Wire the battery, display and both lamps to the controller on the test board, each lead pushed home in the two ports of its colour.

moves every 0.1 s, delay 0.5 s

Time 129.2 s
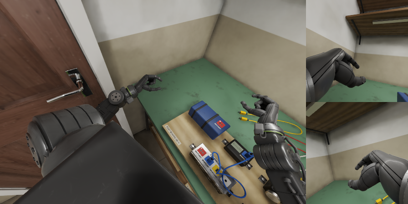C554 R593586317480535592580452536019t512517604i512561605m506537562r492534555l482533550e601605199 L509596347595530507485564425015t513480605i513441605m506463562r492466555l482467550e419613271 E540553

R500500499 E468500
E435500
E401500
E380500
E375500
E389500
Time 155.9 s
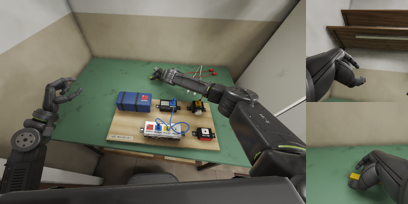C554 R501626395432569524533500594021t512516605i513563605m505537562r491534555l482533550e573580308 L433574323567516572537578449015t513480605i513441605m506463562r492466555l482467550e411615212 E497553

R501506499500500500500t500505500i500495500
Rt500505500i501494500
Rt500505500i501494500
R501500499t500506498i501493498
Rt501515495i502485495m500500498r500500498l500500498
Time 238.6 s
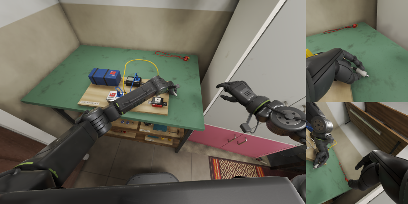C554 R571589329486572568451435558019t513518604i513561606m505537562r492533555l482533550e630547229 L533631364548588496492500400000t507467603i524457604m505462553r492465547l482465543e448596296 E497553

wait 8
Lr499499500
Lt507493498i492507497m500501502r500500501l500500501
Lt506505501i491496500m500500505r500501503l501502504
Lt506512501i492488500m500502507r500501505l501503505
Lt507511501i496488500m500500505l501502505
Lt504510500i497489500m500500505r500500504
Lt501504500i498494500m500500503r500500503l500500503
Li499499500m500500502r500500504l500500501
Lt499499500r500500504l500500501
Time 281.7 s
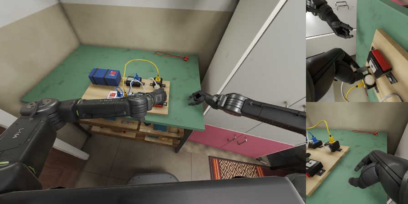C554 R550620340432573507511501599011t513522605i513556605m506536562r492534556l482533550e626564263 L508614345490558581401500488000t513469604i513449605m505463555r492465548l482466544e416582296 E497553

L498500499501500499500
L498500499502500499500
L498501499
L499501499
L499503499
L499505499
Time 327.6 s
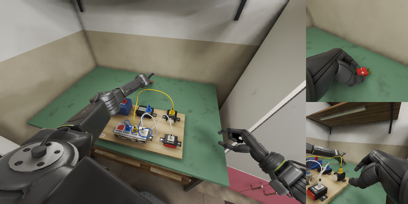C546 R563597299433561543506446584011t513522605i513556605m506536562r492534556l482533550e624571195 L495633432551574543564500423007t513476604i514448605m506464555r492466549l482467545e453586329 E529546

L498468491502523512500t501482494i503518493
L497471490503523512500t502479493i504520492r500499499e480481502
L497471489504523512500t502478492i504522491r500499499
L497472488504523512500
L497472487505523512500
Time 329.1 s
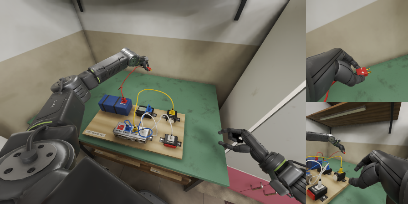C546 R563597299433561543506446584011t513522605i513556605m506536562r492534556l482533550e624571195 L492596420538590520491525404007t513475604i514449605m506462553r492464547l482465543e429569329 E529546

Lt502488497i501512496
Lt502490497i501510497
hold
Lt500489497
Lt500490497
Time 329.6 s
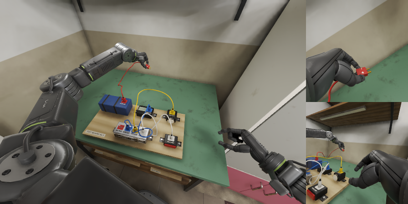C546 R563597299433561543506446584011t513522605i513556605m506536562r492534556l482533550e624571195 L491590415532592521468531410007t513475604i514449605m506462553r492464547l482465543e423566327 E529546

B495499500
B483495501
B467491502
B454488502
B446486502
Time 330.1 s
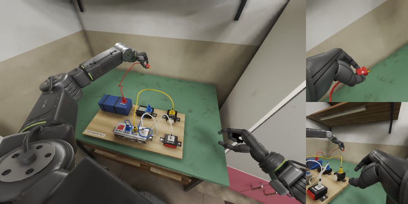C546 R563597299433561543506446584011t513522605i513556605m506536562r492534556l482533550e624571195 L491589415532592521468531411008t515476604i513448606m506462553r492464547l482465543e423566327 E529546

L499497497t499490497 B444485503
B447486503
B456488502
B469492501
B484496501
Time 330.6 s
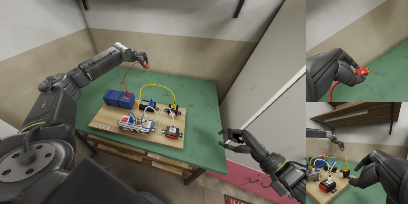C546 R563597298433561543505446584011t513522605i513556605m506536562r492534556l482533550e625571196 L491589414532592521468531411008t515476604i513448606m506462553r492464547l482465543e423565328 E529546

hold
hold
hold
hold
hold
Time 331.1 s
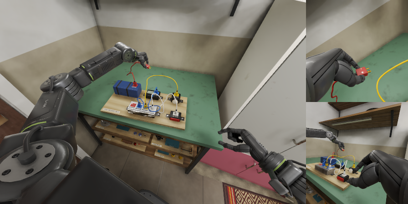C546 R563597300433560544506446584011t513522605i513556605m506536562r492534556l482533550e625572198 L491589416532592521468532411008t513476604i513448606m506462553r492464547l482465543e424566329 E529546

hold
hold
hold
hold
hold
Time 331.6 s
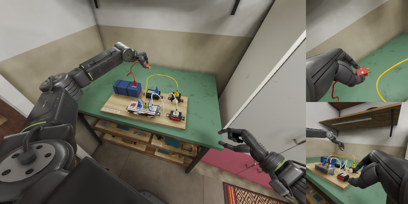C546 R563597299433561543506446584011t513522605i513556605m506536562r492534556l482533550e624571195 L491589415532592521468531411008t513476604i513448606m506462553r492464547l482465543e423565326 E529546

hold
hold
hold
hold
hold
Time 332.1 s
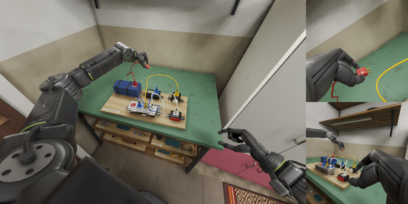C546 R563597299433561543506446584011t513522605i513556605m506536562r492534556l482533550e624571195 L491589415532592521468531411008t513476604i513448606m506462553r492464547l482465543e423565326 E529546

hold
hold
hold
Lt499490498i502511496
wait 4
Lt502488497
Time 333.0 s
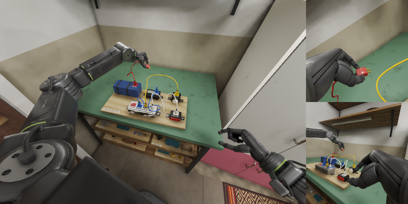C546 R563597299433561543506446584011t513522605i513556605m506536562r492534556l482533550e624571195 L491589415532592521468531411008t513476604i513448606m506462553r492464547l482465543e423565327 E529546

hold
hold
hold
hold
hold
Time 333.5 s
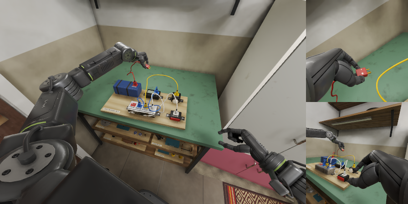C546 R563597299433561543506446584011t513522605i513556605m506536562r492534556l482533550e624571195 L491589415532592521468531411008t511477605i513449605m506462553r492464547l482465543e423565327 E529546

hold
hold
hold
hold
hold
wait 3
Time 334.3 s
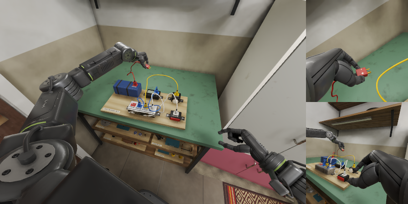C546 R563597299433561543506446584011t513522605i513556605m506536562r492534556l482533550e624571195 L491589415532592521468531411008t512477605i513449605m506462553r492464547l482465543e423565327 E529546

hold
Lt503488497i501509498
hold
hold
hold
Lt500490497i502511496
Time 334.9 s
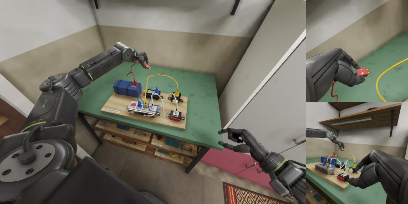C546 R563597299433561543506446584011t513522605i513556605m506536562r492534556l482533550e624571195 L491589415532592521468531411008t512477605i513449605m506462553r492464547l482465543e423565327 E529546

hold
hold
hold
hold
hold
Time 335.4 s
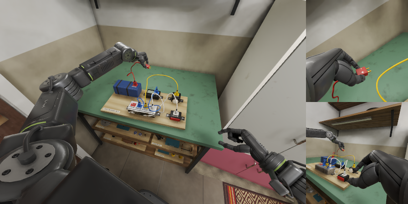C546 R563597299433561543506446584011t513522605i513556605m506536562r492534556l482533550e624571195 L491589415532592521468531411008t514476605i513448606m506462552r492464547l482465543e423565327 E529546

hold
hold
hold
hold
hold
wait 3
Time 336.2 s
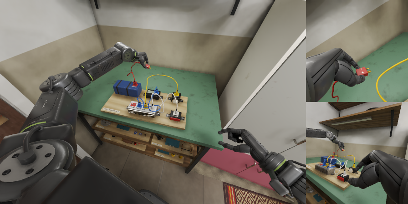C546 R563597299433561543506446584011t513522605i513556605m506536562r492534556l482533550e624571195 L491589415532592521468531411008t513476605i513449605m506462552r492464547l482465543e423565327 E529546

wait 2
L498498493504505504500t501487496i502511496
L495497488507511508500i502512496
L493497483511516511500i502513496
L492497481512518512500t500487496
L492497479512518512500
L492498478512518513500t500484495i502516494
L491498478513518513500t502482494i503519492
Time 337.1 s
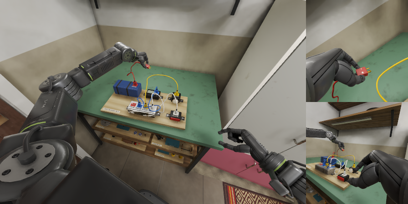C546 R563597299433561543506446584011t513522605i513556605m506536562r492534556l482533550e624571195 L491589415531593521465532412008t514476604i513448605m506462552r492464547l482465543e423565326 E529546

L491499477513518513500t503479493i504521491
L491500476513518512500t503476491i505523489
L492500475513518512500t503474489i505525488
L492500475513518512500t502472488i505526487
L492500474513518511500
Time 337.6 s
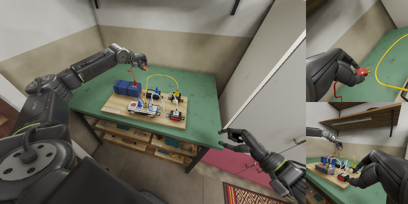C546 R563597299433561543506446584011t513522605i513556605m506536562r492534556l482533550e624571195 L488588408522593530441537428007t513475604i513448606m506462552r492464547l482465543e416564323 E529546

L491501473514518511500
L491501472514518511500
L491502470514518511500
L492502469514518511500
L492503468515518511500
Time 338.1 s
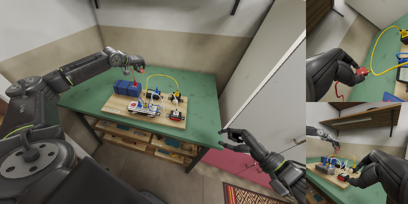C546 R563597299433561543506446584011t513522605i513556605m506536562r492534556l482533550e624571195 L484588399515589542420536452007t513475604i513449605m506462552r492464547l482465543e408562317 E529546

L491505467515518510500t505473489
L490509466515518510500
L489513465515518510500
L488520462516517510500
L486526460516517511500
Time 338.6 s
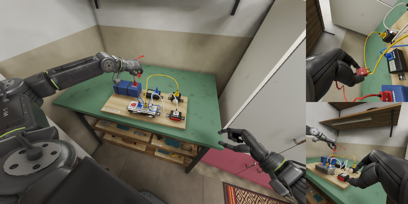C546 R563597299433561543506446584011t513522605i513556605m506536562r492534556l482533550e624571195 L481589389514582556407530479007t512475604i514449605m506462552r492464547l482465543e401559310 E529546

L484530457517516511500
L482532456517514511500
L486535462514511509500
L491537471511508507500
L498536483t505475490i504524489
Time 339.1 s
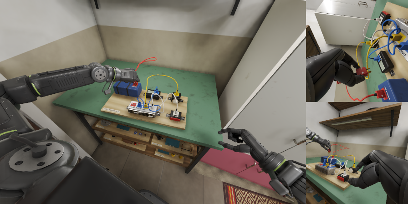C546 R563597299433561543506446584011t513522605i513556605m506536562r492534556l482533550e624571195 L477593376518571568402518507007t513475604i514449605m506462552r492464547l482465543e394555301 E529546

L502531492t505473488i505526487
L503521497t503480493i503519492
Lt501487496i502512496
Lt500487496
hold
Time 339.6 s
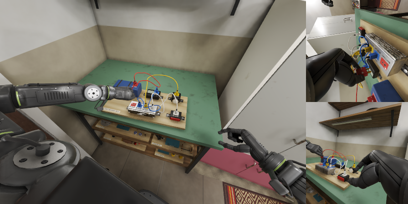C546 R563597299433561543506446584011t513522605i513556605m506536562r492534556l482533550e624572196 L472606363522559578403503525007t513475604i514449605m506462552r492464547l482465543e389549292 E529546

hold
hold
hold
hold
L501500499
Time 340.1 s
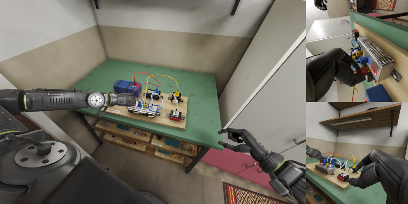C546 R563597299433561543506446584011t513522605i513556605m506536562r492534556l482533550e624572195 L473613362522558578404501526007t515476604i513448605m506462552r492464547l482465543e390552294 E529546

hold
hold
Lt499487496
hold
hold
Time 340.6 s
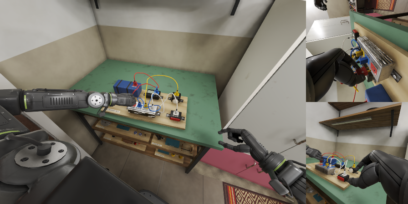C546 R563597299433561543506446584011t513522605i513556605m506536562r492534556l482533550e624571195 L473613362522558578404501526007t515476604i513448605m506462552r492464547l482465543e390552294 E529546

hold
L500499499501500500500
hold
hold
hold
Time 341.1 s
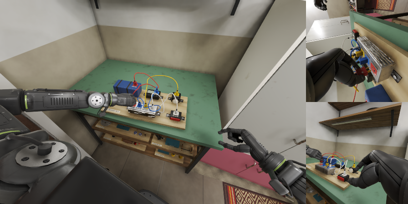C546 R563597299433561543506446584011t513522605i513556605m506536562r492534556l482533550e624572195 L473613362522558578404501526008t514476604i513448605m506462552r492464547l482465543e390552294 E529546

hold
hold
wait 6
L501499499 B500500501
L502499499 B500501502
L503499499500501500500 B500501502
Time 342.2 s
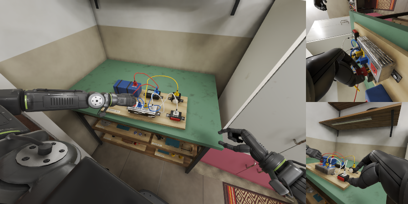C546 R563597299433561543506446584011t513522605i513556605m506536562r492534556l482533550e624572195 L473613362522558579404501526007t513476604i513448605m506462552r492464547l482465543e390552294 E529546

L504500499e502500503 B500501502
Le502500503 B500501502
L503499499e501500503
Le501499501
Le500500501
Le500499500
Le500499500
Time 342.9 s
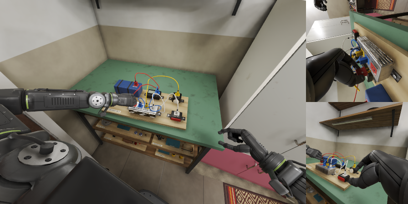C546 R563597299433561543506446584011t513522605i513556605m506536562r492534556l482533550e624572195 L474613362523558578404501527007t513476604i513448605m506462552r492464547l482465543e390552295 E529546

Le500499500
Le500499500
Le500499500
Le500499500
Le500499500
